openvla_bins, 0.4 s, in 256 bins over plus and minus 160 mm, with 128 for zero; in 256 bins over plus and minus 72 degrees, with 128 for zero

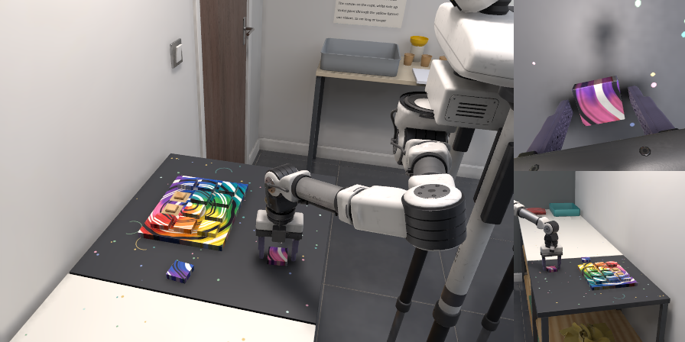R 53 211 1060, -3 85 53, 100 7 -6, 70. Base. Camera 749, 3 -85 -52

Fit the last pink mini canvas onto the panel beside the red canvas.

128 128 128 128 128 128 111 128 128 128
